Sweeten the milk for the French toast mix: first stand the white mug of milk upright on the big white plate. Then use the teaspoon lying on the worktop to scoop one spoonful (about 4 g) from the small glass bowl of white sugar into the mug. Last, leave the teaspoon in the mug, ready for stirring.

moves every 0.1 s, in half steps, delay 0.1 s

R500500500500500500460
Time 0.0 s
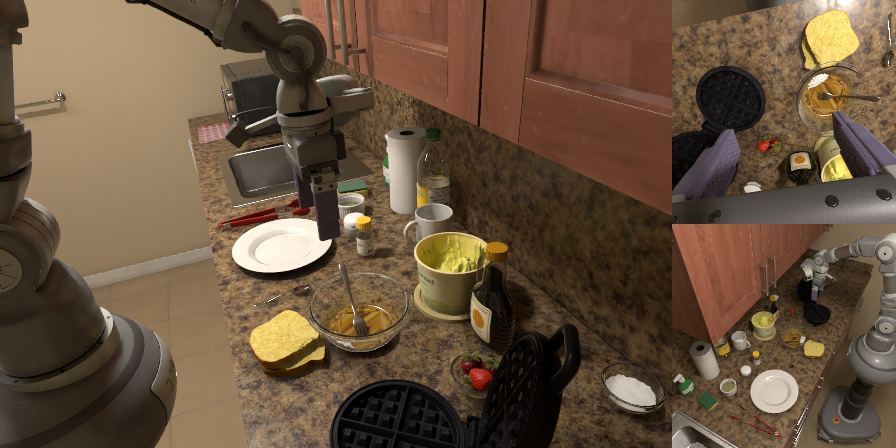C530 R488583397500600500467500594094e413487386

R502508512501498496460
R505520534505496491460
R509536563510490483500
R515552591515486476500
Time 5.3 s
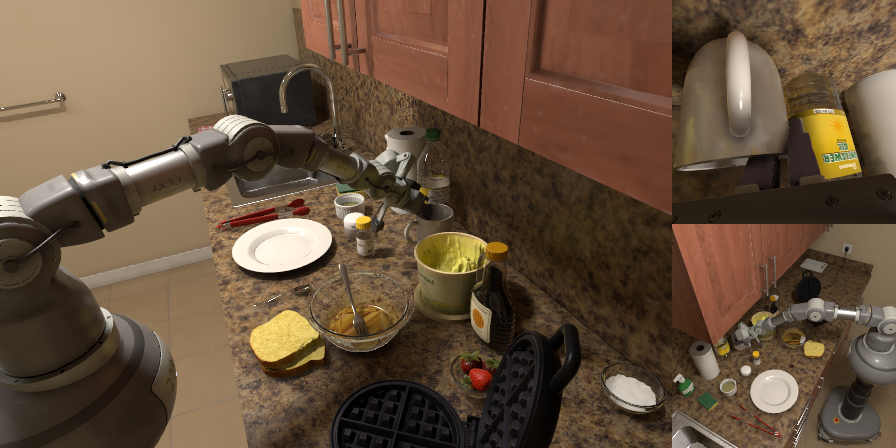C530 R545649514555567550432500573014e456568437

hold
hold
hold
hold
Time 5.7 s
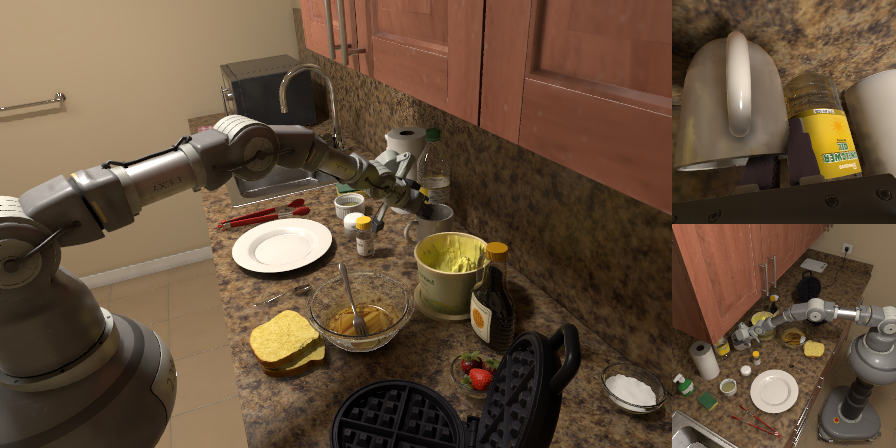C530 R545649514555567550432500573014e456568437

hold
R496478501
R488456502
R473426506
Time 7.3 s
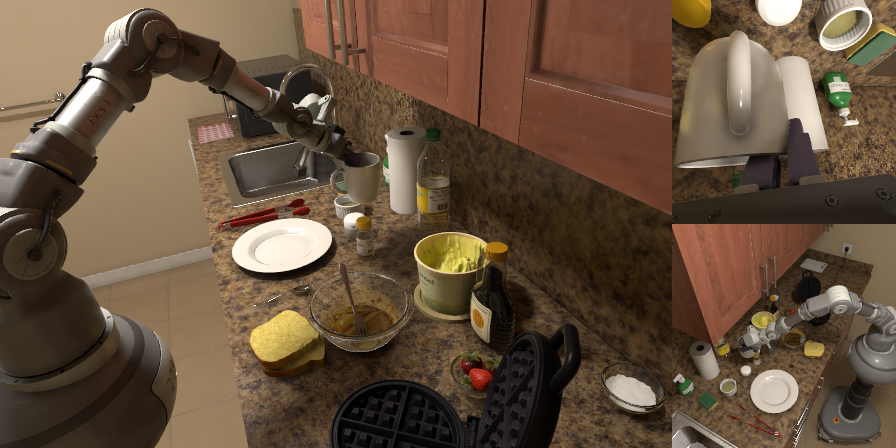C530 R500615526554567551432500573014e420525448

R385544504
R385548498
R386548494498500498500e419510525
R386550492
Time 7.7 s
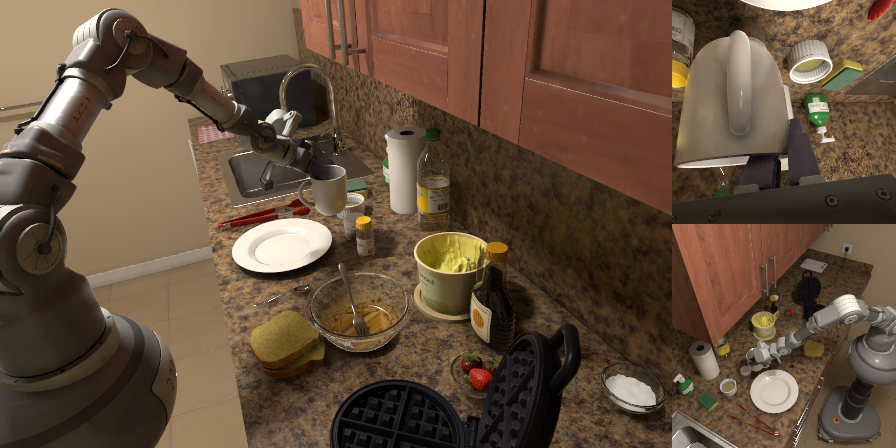C530 R478623528554567551431500573014e405525454

R387550489
R394550491
R404548491
R426546492
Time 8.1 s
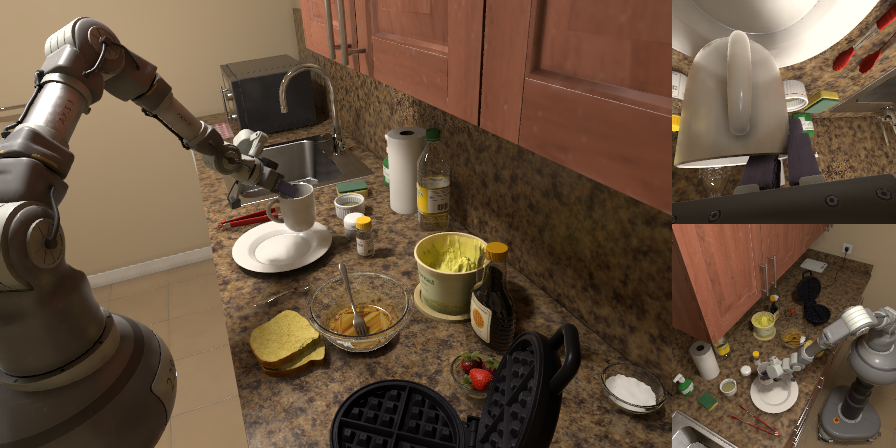C530 R457633527554567551431501573014e391527458

R446548491
R471544496
R487540496
R498528498
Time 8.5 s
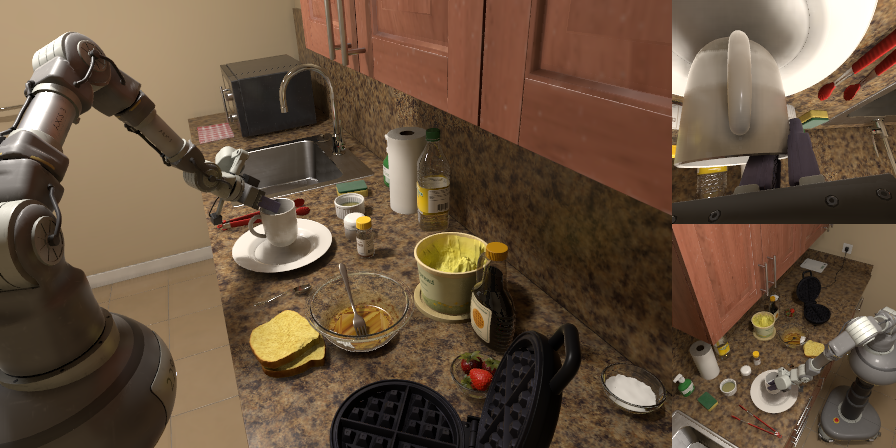C530 R446643526554567551431501573014e383533461

R500518498
hold
hold
hold
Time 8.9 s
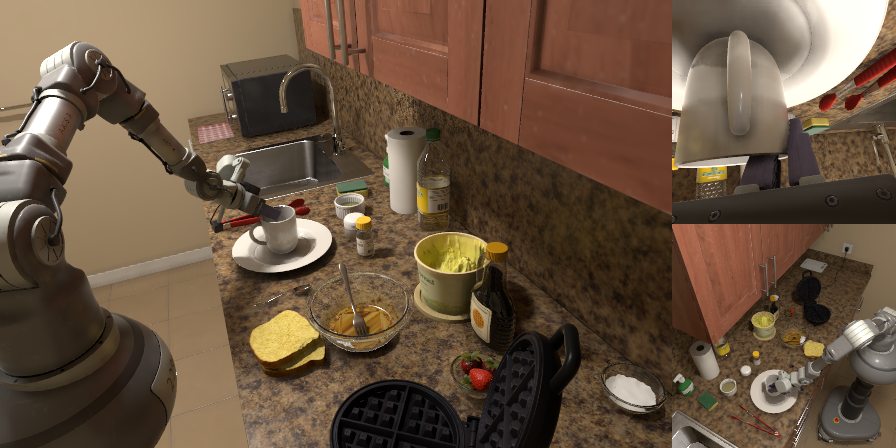C530 R446647526555567550431501573014e383536462

hold
R500500498500500500530
hold
hold
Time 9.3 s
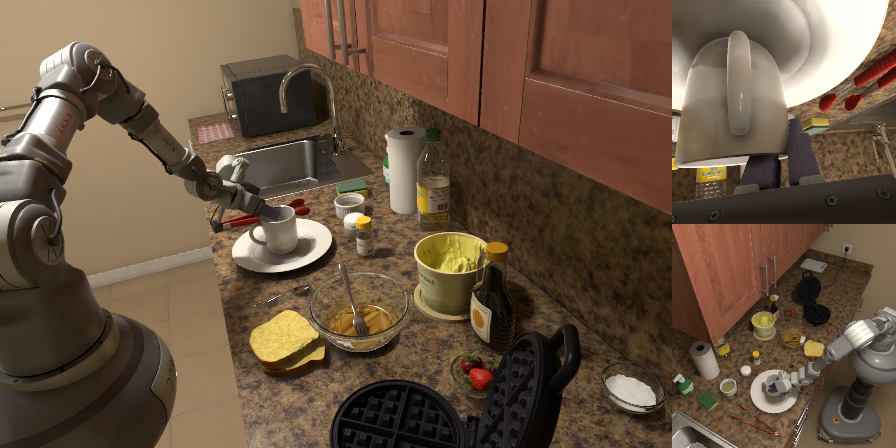C530 R445647526555567551431501573014e383536462

hold
hold
hold
hold
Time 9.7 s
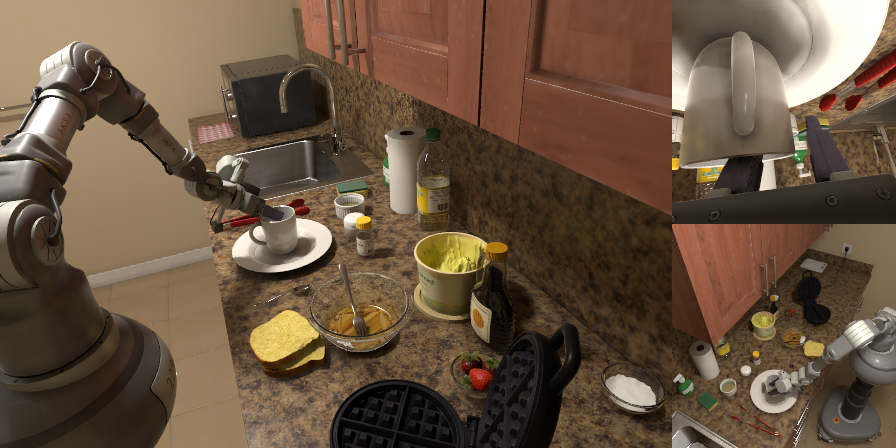C530 R445647526555567551431501573044e383536462

hold
R495484495
R488464488
R480440474
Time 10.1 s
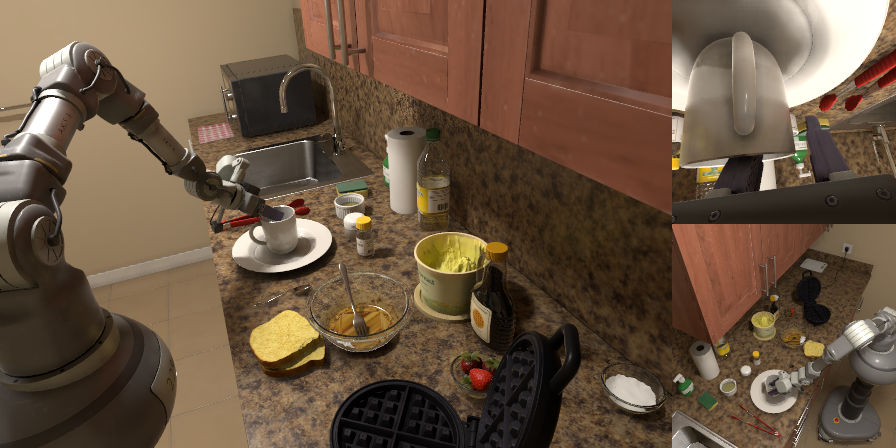C530 R445646526555567550431501573044e383536462

R476430459502504498500
R476442431505512495500
R481466404507518493480
R490496386509522491500
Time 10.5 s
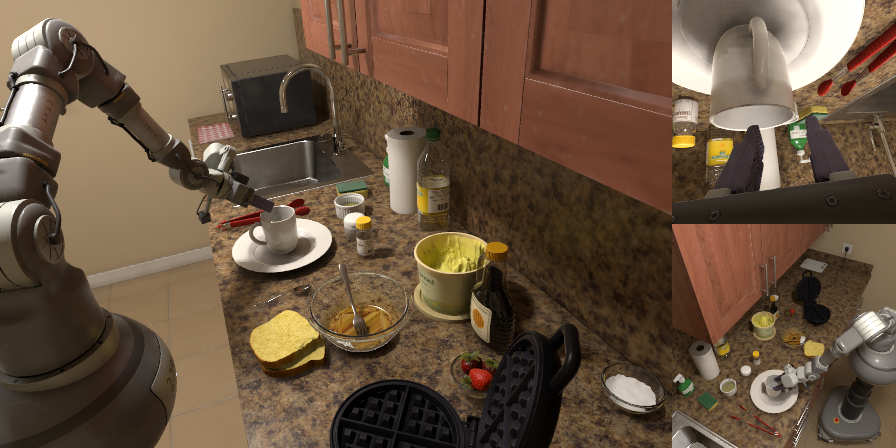C530 R441635518556565550433501574044e378525456

R499516379509524489500
R505532378506526487500
R507538376506526487500
R509540376506526487500e469552524
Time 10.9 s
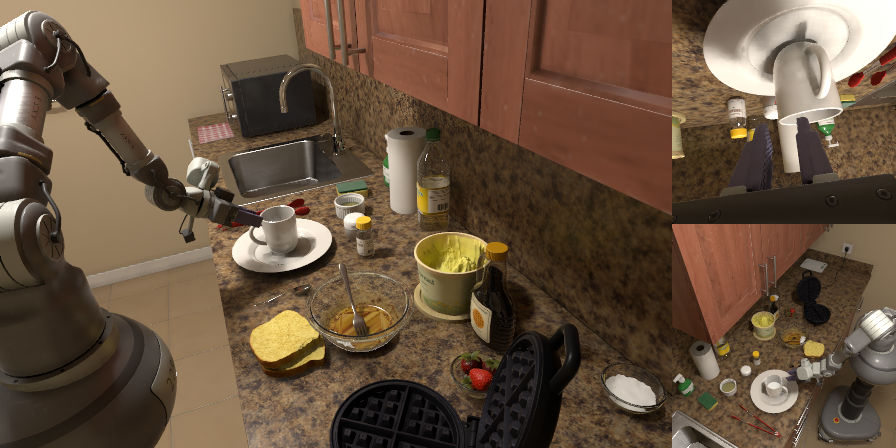C530 R439636497567559545444500583024e373523454

R509540376506526487500
R510540380504526487500
R509536388504524487500
R508528412505518489500
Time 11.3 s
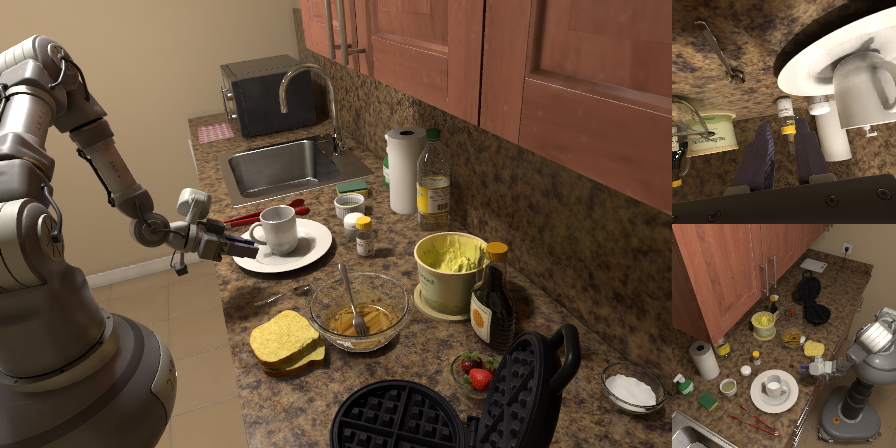C530 R440644474578552536458500591024e369533459

R506520441503512494500
R502510469501508496500
R502504488
hold
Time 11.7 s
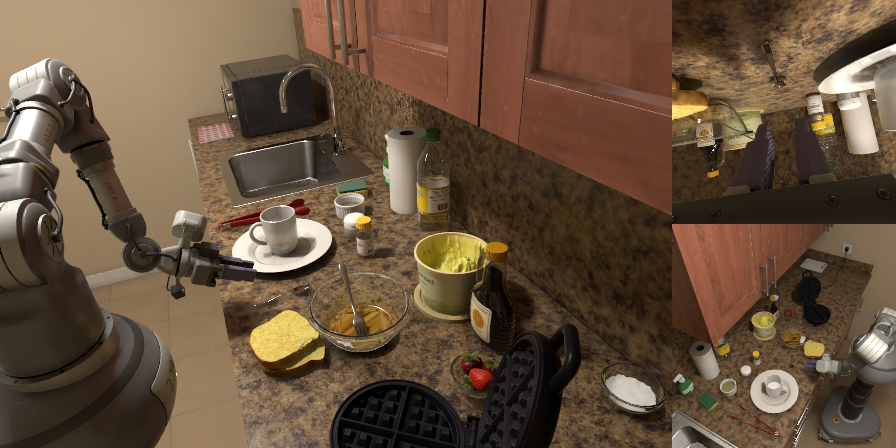C530 R441648461583547530466500594024e367542462

hold
hold
R502510502500500498500
R504524501501500496500
R510542503503500492500
